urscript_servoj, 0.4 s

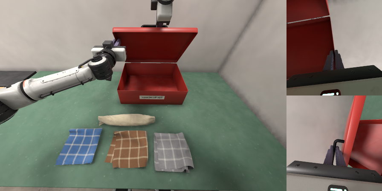R joints 122 9 -108 58 86 -65 -36, 726 -72 1162, 74 -1 -67, -67 1 -74, 12. L joints 76 35 -77 103 -7 -65 82, 706 136 1100, 100 -2 0, 2 100 1, 9. Torso joints 308. Base. Head 0 46. Camera 151 0 1278, 70 0 -72, 0 -100 0
servoj([2.1225, 0.1589, -1.8820, 1.0167, 1.4960, -1.1321, -0.6360]) # right
rq_move(231) # right
servoj([1.3190, 0.6151, -1.3486, 1.7971, -0.1253, -1.1358, 1.4346]) # left
rq_move(238) # left
set_torso([0.308])
set_base([0.000, 0.000, 0.0000])
set_head([0.0020, 0.7990])

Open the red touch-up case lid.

servoj([2.1219, 0.1597, -1.8819, 1.0172, 1.4950, -1.1311, -0.6481]) # right
rq_move(201) # right
servoj([1.3173, 0.6149, -1.3462, 1.7955, -0.1255, -1.1338, 1.4375]) # left
rq_move(246) # left
set_head([0.0033, 0.8011])
